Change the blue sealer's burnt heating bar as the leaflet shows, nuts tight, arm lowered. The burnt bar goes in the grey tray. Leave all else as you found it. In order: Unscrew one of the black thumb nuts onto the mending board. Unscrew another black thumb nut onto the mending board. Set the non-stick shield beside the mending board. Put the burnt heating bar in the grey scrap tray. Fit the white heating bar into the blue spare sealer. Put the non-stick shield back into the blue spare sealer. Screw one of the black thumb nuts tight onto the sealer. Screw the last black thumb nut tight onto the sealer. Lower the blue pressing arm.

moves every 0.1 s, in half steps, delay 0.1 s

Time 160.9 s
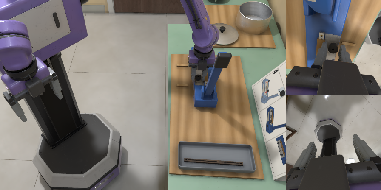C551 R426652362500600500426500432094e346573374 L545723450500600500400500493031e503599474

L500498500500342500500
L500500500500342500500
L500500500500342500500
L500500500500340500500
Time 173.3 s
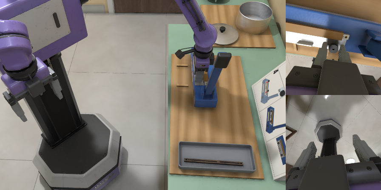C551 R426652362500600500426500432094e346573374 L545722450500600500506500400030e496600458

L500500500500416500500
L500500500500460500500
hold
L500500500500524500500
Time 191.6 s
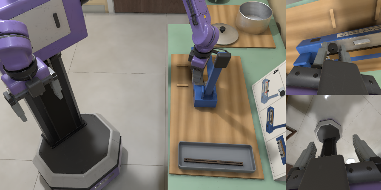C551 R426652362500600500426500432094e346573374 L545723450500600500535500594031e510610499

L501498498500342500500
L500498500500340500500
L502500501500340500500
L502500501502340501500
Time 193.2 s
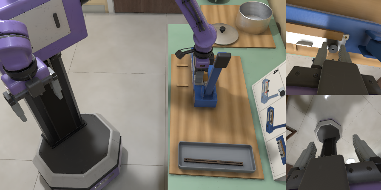C551 R426652362500600500426500432094e346573374 L545723449500600500506500400031e497600458

L500500500500342500500
L500500500500368500469
L500500500500414500500
hold
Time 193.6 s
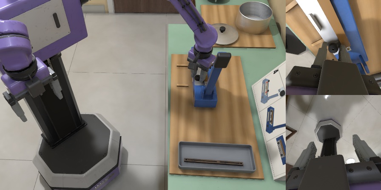C551 R426652362500600500426500432094e346573374 L545723450500600500580500439029e493602450

hold
L500498500500522500500
L500500500500572500500
L500500500500618500500
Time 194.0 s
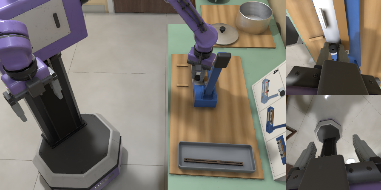C551 R426652362500600500426500432094e346573374 L545723450500600500588500452024e492602449

L500500500500648500500
L500498500500656500500
L500498500500662500500
L500498500500662500500
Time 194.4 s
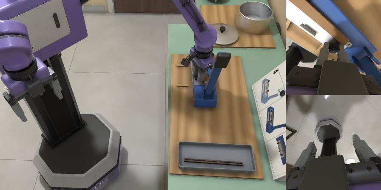C551 R426652362500600500426500432094e346574374 L545723449500600500537500407024e495600456

L500500500500662500500
L500500500500660500500e522496552
L500500500500662500500
L500500500500662500500
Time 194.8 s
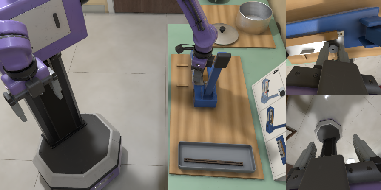C551 R426652362500600500426500432094e346573374 L545723449500600500450500413025e499599465

L500500500500662500500
L500500500500662500500
L500500500500662500500
L500500500500662500500
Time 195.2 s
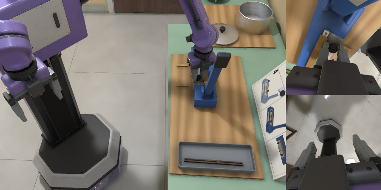C551 R426652362500600500426500432094e346573374 L545723449500600500401500484024e503599474

L500498500500660500500
L500498500500662500500
L500500500500662500500
L500500500500662500500
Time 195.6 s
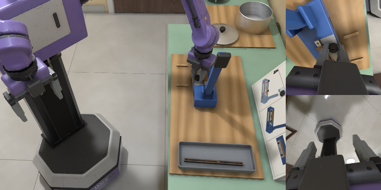C551 R426652362500600500426500432094e346573374 L545723449500600500426500567024e506602484

L502500501500660500500
L502500501500662500500
L502500501500662500500
L500500500500634500500
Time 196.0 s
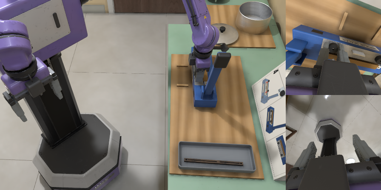C551 R426652362500600500426500432094e346573374 L545723449500600500494500600024e509607495

L500500500500588500500
hold
hold
hold
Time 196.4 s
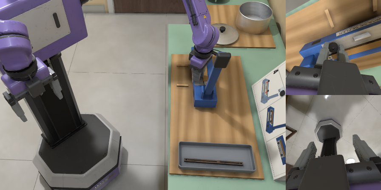C551 R426652362500600500426500432094e346573374 L545722449500600500560500580024e510612501

hold
L499500502500502500510
hold
hold
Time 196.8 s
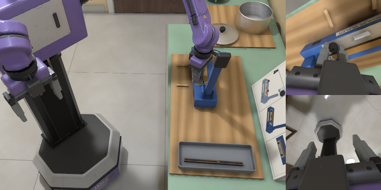C551 R426652362500600500426500432094e346573374 L545722449500600500561500579025e510612502

hold
L501498498
L501488498
L501472498500496500500
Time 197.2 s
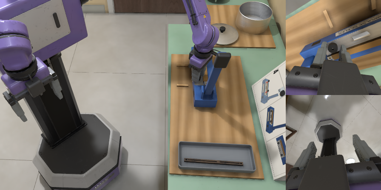C551 R426652362500600500426500432094e346573374 L545722450500600500562500579033e510612502

L499442496501476503500
L499416491502452505524
L499390485503424510500
L500372477504404512500
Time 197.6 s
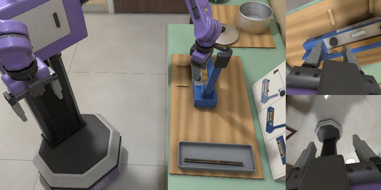C551 R426652362500600500426500432094e346573374 L545713449499600501549500587057e508608503

L500364470504390514500
L501362465501384515500
L503364461499380515500
L504366457497380516500
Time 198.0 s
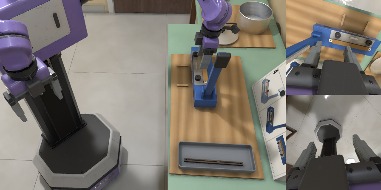C551 R426652362500600500426500432094e346573374 L545692444492600499491501600057e502596499

L503366453495380515500
L507368449493380515500
L508366446490380511500
L509368442489382509500
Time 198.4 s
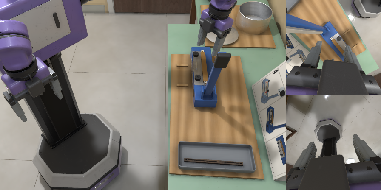C551 R426652362500600500426500432094e346573374 L546671437488599488431500572057e494587495

L511366436487386508500
L513366431487394506500
L514372420490424503500
L515388412495456502500
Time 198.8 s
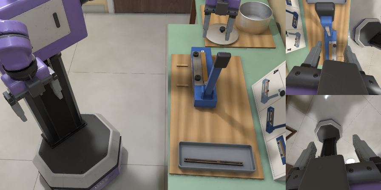C551 R426652362500600500426500432094e346573374 L548652428495597477403501524057e485579489

L516430410
L513476418
L511516438
L508532458
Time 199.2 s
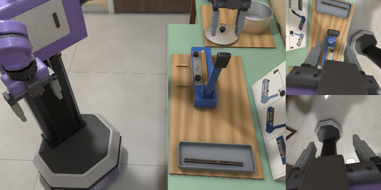C551 R426652362500600500426500432094e346573374 L550638414499597475400500505057e484579478

L503526480
L501514492
hold
hold
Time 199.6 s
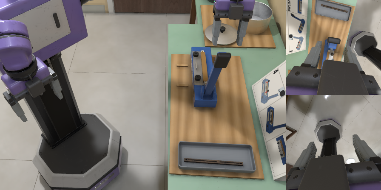C551 R426652362500600500426500432094e346573374 L551642409498597474400500505057e486581475

hold
L499514496
L501530492
L498548487
L499556485
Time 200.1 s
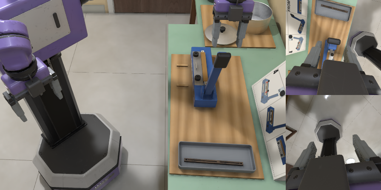C551 R426652362500600500426500432094e346573374 L551644408498597474400500505057e486582474

L499554485
L499544489
L500528494
L499514497
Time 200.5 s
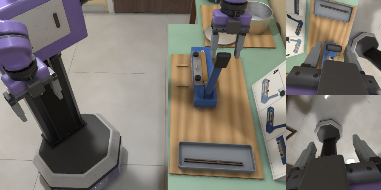C551 R426652362500600500426500432094e346573374 L551652406498597474400500505057e488583472

hold
L500500500500500500497
L500500500
L500500500500500500497
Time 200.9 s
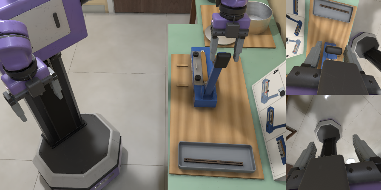C551 R426652362500600500426500432094e346573374 L551654406498597474400500505056e488584472

L500500500500500500497
L500500500500500500497
L500500500500500500497
L500500500500500500497
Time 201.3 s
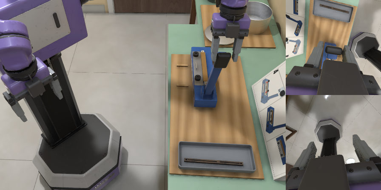C551 R426652362500600500426500432094e346573374 L551654406498597474400500505050e488584472

L500500500500500500497
L500500500500500500497
L500500500500500500497
L500498500500500500497
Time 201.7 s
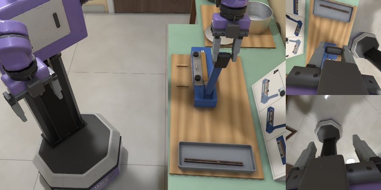C551 R426652362500600500426500432094e346573374 L551654406498597474400500505044e488584472

L500498500500500500497
L502498501500500500497
L502500501498500499497
hold
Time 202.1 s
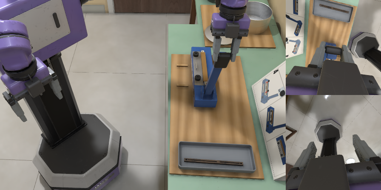C551 R426652362500600500426500432094e346573374 L551654406498597474400500505040e488584472

hold
L501500503500500500500
L503496510
L504494520
L504488544
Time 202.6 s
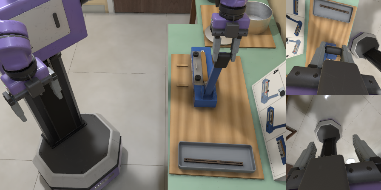C551 R426652362500600500426500432094e346573374 L551654406499597474400500505040e488583472

L505484567503500499497
L506482595
L507484615504500499500
L509492630
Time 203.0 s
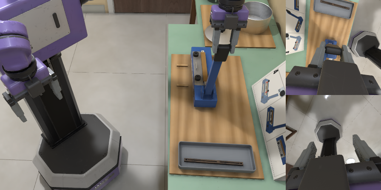C551 R425652362500600500426500432094e346573374 L551652414499597474400500505039e487581478

L509500636504500499500
L509512640504500499500
L510522639504500499500
L509534636506500500500e480494559
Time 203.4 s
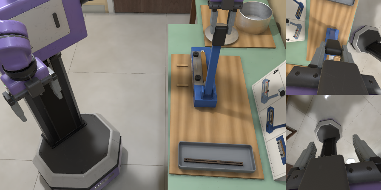C551 R425652362500600500426500432094e346573374 L552651435499597475400500505040e484578492

L507544633e476488526
L509554630e479488506
L508564625504500499500e487492495
L508574619504500499500e500498487
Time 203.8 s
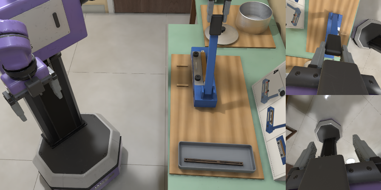C551 R425652362500600500426500432094e346573374 L553657457499597476400500505040e481577499

L508582613506500500500e510502478
L506592606e522508465
L506600599e533518458
L506606589506500500500e545526456
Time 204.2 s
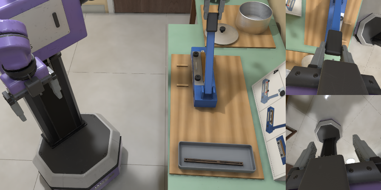C551 R425651362500600500426500432094e346573374 L554669475499597477400500505040e482577498

L505612580e551536473
L506618570506500500500e558546498
L504624563506500500500e560552516
L503626552e560558523
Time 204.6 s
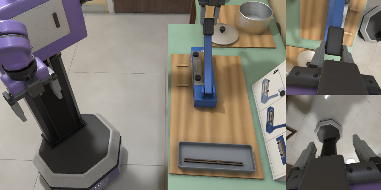C551 R425652362500600500426500432094e346573374 L555686489499598479400500505040e489582494

L503622541504500499500
L503608528504500499500
L502588520
L502566511
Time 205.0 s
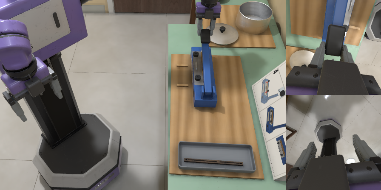C551 R426652362500600500426500432094e346573374 L555706496499598481400500505040e499591498

L502546507
L501530504
L501520503
L501512503503500499500
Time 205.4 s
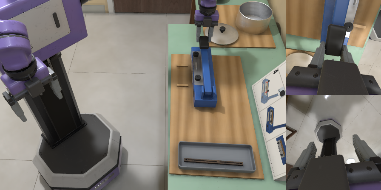C551 R426652362500600500426500432094e346573374 L556715498499598481400500505040e503597500

hold
hold
hold
L502500501502500501520
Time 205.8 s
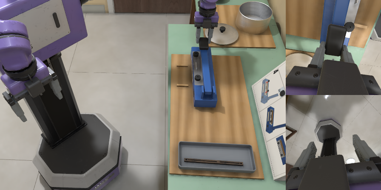C551 R426652362500600500426500432094e346573374 L556717498499598482400500505040e503598500

hold
hold
hold
L498498499
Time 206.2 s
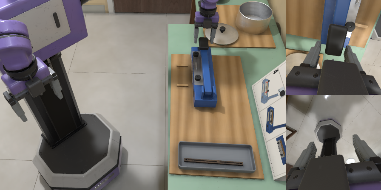C551 R426652362500600500426500432094e346573374 L556717498499598483400500505060e503598500

L499488502
L500474506
L501444509
L501414511
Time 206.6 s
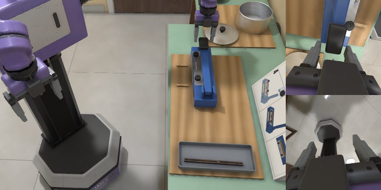C551 R426652362500600500426500432094e346573374 L556715499499598483400500505060e503597499

L500390513
L498382512e447442488
L499396510e453452488
L499420508e465464490
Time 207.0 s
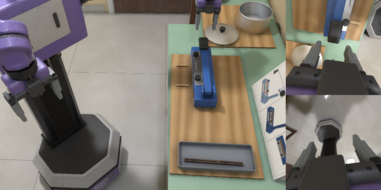C551 R426652362500600500426500432094e346573374 L556698500499598483400500505060e496589499

L501452504e480480495
Le491490497
hold
hold
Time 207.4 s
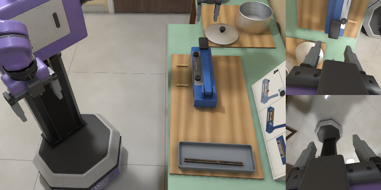C551 R426652362500600500426500432094e346573374 L556690501499598483400500505060e492584497

hold
hold
hold
hold
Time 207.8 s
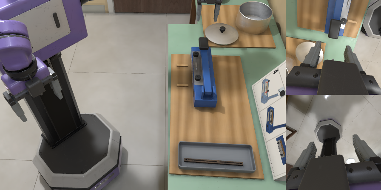C551 R426652362500600500426500432094e346573374 L556690501499598483400500505060e492584497

hold
hold
hold
hold
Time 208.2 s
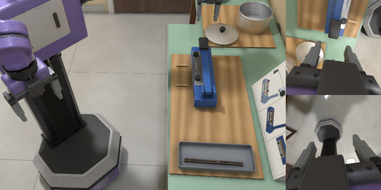C551 R426652362500600500426500432094e346573374 L556690501499598483400500505060e492584497

done
